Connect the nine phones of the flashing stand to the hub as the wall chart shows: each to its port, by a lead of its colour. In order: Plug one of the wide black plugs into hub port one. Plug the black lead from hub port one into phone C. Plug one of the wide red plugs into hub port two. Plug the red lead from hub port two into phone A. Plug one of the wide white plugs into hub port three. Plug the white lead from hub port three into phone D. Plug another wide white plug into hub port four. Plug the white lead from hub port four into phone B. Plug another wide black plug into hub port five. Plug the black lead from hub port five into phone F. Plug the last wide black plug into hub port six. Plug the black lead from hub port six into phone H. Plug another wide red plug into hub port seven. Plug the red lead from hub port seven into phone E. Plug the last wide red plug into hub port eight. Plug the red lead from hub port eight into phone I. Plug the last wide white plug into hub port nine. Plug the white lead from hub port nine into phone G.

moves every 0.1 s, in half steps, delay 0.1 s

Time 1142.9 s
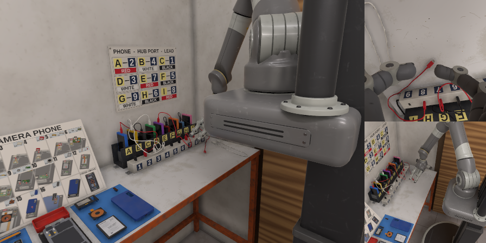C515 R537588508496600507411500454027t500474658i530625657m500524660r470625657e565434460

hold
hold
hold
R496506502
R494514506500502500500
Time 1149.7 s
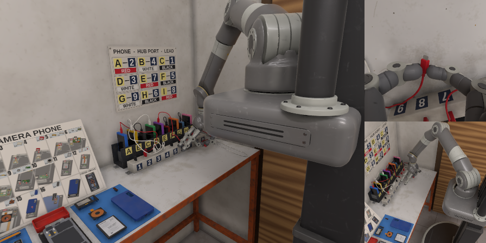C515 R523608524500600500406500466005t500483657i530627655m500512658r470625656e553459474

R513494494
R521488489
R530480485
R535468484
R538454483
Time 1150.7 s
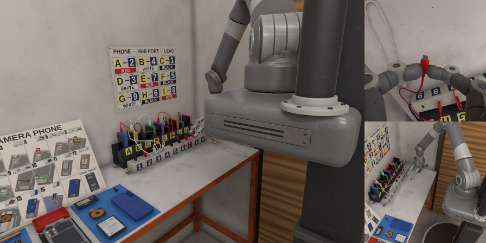C515 R538587517500600501405500467005t500483657i530627655m500512658r470625656e564439463

R533410480498514499500
R532410477498520499500
R531410476499524502500
R532408477499524502500
R533414476498524499500
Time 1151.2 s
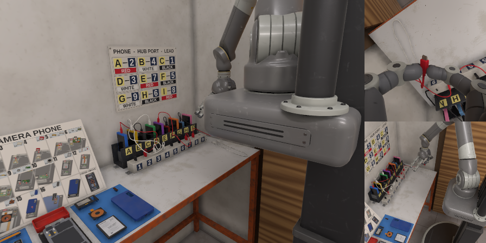C515 R547561512500600501402500482005t500483657i530627655m500512658r470625656e569420447

R532436475501524498500
R533464473505522499500
R535506469512518500500
R538540467516514500500
R537568466519510500500
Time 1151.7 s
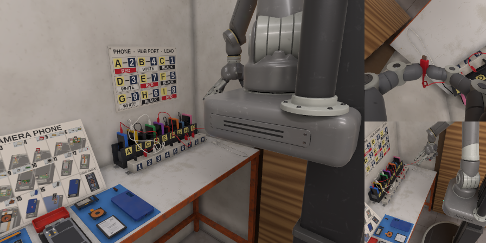C515 R556548504501600507400501503005t500483657i530627655m500512658r470625656e569409432

R531584467520508498500
R527592470517508499500
R523596474513506498500
R522596476510506499500
R518592478508506498500
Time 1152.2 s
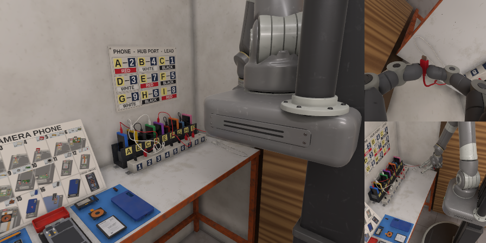C515 R565572496503598522401500512005t500484657i530627655m500512658r470625656e564414440

R519588481508502498500
R520584482508498498500
R516574484510492499500
R512560488511484502500
R508544491510476503500
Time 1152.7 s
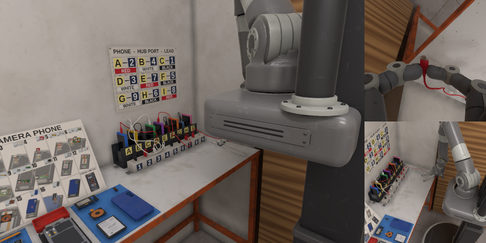C515 R570595491503596529401499512005t500484657i530627655m500512658r470625656e552432460

R509530493509470505500
R505524496509466505500e530534520
R502524497510466506500
R502524497511466504500
R505522496513466505500
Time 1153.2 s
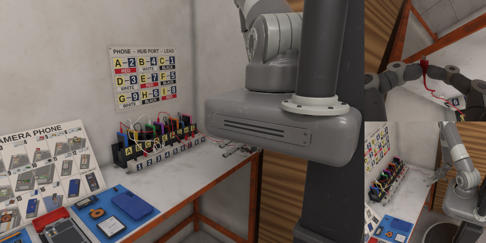C515 R571604489489593536402494484005t500484657i530627655m500512658r470625656e559444467

R505522496513466506500
R505522496516468505500
R503522495516468505500
R503522495516468505500
R505524496517470503500
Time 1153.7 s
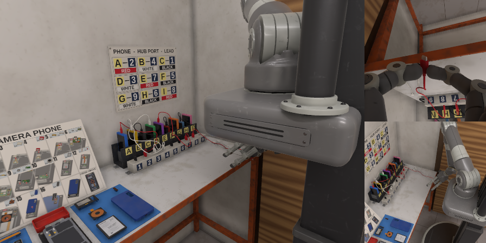C515 R572611488472587541412495452005t500484657i530627655m500512658r470625656e568455471

R505524496519470504500
R502528497519472504500
R502534497519476504500
R501544498519482507500
R500554500516488508500
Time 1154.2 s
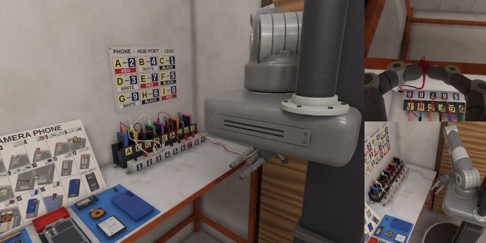C515 R573618488457578546429503429005t500484657i530627655m500512658r470625656e578470474

R499560502516496508500
R496560502515502507500
R499538502510504503500
R500512500
hold
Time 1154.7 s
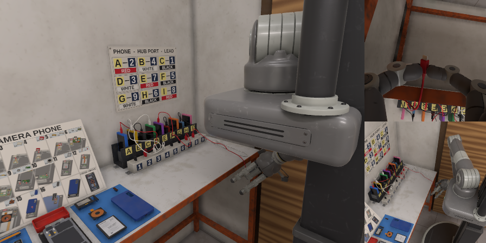C515 R572632488451568554432508427005t500484657i530627655m500512658r470625656e589490472

hold
hold
hold
Re491502504
Re478506510
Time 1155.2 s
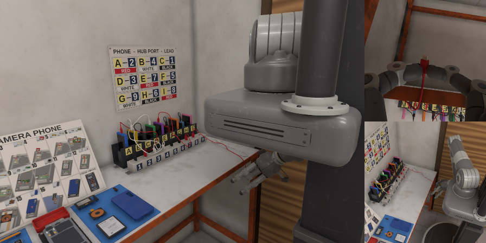C515 R572632488451568554432509427005t500484657i530627655m500512658r470625656e589490472

Re470510510
Re471510513
R497514505505506499500
R492532509513512494500
R488534512516518489500e502544497
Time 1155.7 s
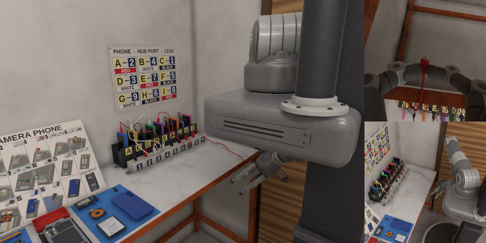C515 R572634489452568556431510429005t500484657i530627655m500512658r470625656e584493474

R486526512518522485500
R487520511519524481500
R491518507520526479500
R495514504519526481500
R496512502519528481500
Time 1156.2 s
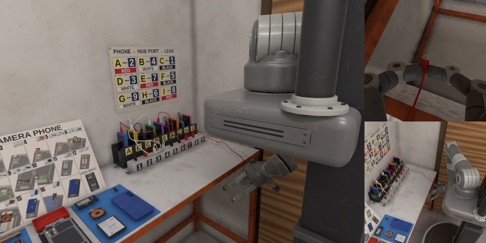C515 R569641492475562574421532447005t500484657i530627655m500512658r470625656e585504473

R497510501520526482500
R498508499520526482500
R500506500519524481500
R500504500519524481500
R500502500518522483500
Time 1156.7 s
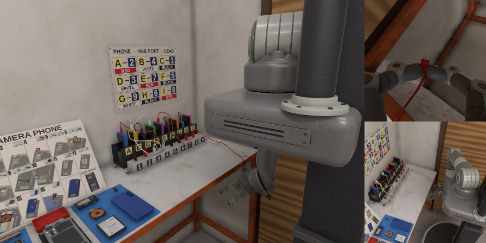C515 R570643493505549587419553474005t500483657i530627655m500512658r470625656e591519466

R500502500515520486500
R500502500511514490500
R498502499507510492500
Re497516493
hold
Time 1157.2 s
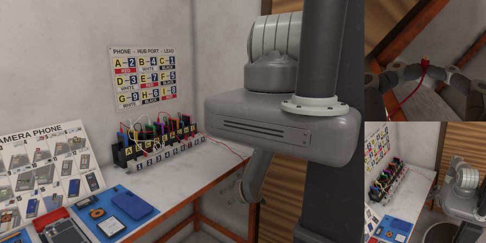C515 R570643493525537589424565494005t500483657i530627655m500512658r470625656e595533459

hold
hold
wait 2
Rt500501500m500499500
Rt500499500m500501500
Rt500497500m500503500
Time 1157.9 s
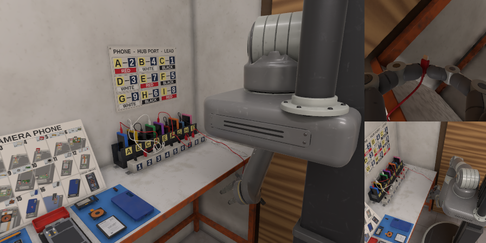C515 R570643493525537590424565495005t500483657i530627655m500512659r470625656e595533459

Rt500496500m500504500
Rt500494500m500506500
Rt500489500i500499501m500512501
Rr500499501
Rt500493501i500498502m500508501
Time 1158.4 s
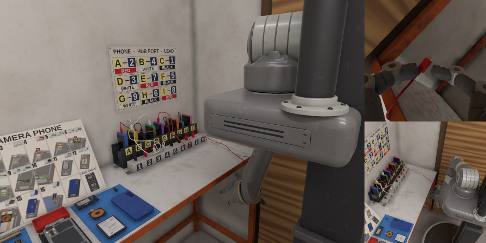C515 R570643493525537590424565495022t500476657i530627655m500521659r470625656e595533459

hold
hold
hold
hold
hold
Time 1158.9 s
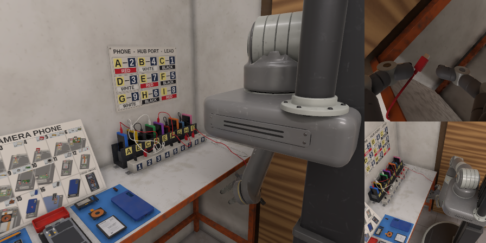C515 R570643493525537590424565495033t500470658i530625657m500527660r470625657e595533459

hold
hold
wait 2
R501498494499496502500t500503499
R504496486495492504500t500505499i500499501m500497499r500498502
R504494474490488508500t500503500i500499500m500498501r500501500
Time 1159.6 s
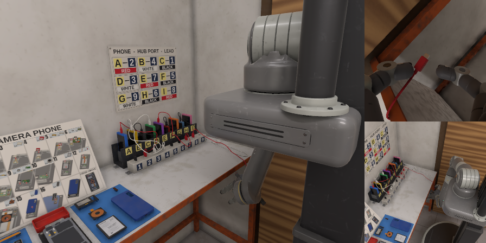C515 R570643492524537590424565494032t500471658i530625657m500527660r470625657e595533459

R503490464485484510500t500503499i500499501m500496499r500499501
R503486460481480512500t500505498i500496503m500492497r500495504
R504486463480478514500t500498500i500503497m500499500r500499500
R512486472480478514500t500499501i500503497m500502501r500504496
R521488485480476514500m500504502r500505496
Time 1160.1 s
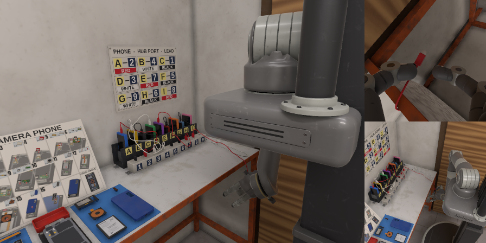C515 R571641483505551586421554472021t500476656i530621660m500520658r470618663e593520466

R527492493480476514500r500505496
R530492497480478514500r500505496
R528492500480478514500
R525492506480476514500
R516492512480476514500
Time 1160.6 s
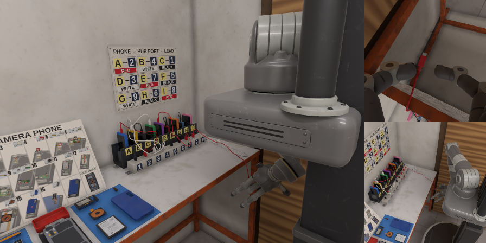C515 R577638480479565573423536447027t500474658i530625657m500524660r470624658e585505473

R508494519478478513500
R503494523479478511500
R499494525481476512500
R497494524480476514500
R498494522481478512500
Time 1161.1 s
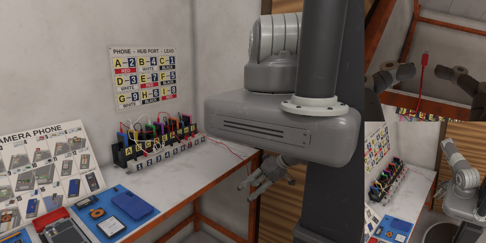C515 R579637485456573553435514426027t500474658i530625657m500524660r470625657e577497476

R501496517486484508500
R500496512491490507500
R499498506495494504500
hold
hold
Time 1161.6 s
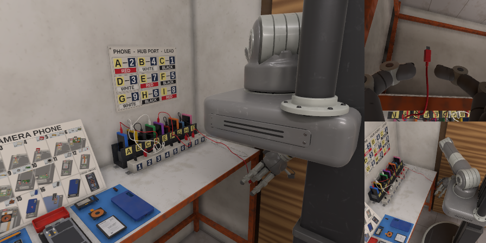C515 R578635488444574537445500417027t500474658i530625657m500524660r470625657e574496477

hold
R500498500499496497500
R499498502499492495500
R500498504496486491500
R500498504496480488500
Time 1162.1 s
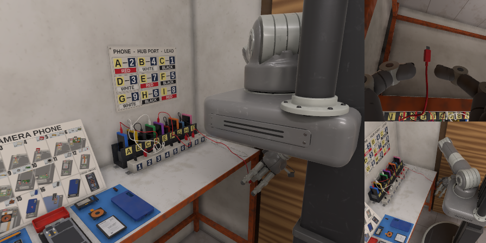C515 R578635489444576534449501414027t500474658i530625657m500524660r470625657e572496477

R497498505494476487500
R496502507492476486500
R494508506495476485500
R491512504495476485500
R491516504494476487500
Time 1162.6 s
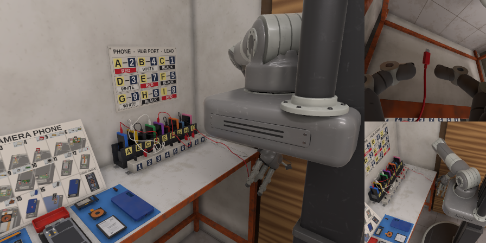C515 R577636490449584517470501405027t500474658i530625657m500524660r470625657e559496479

R489516503494478487500
R493514500495482490500
R493508500497488493500
R497504501
hold
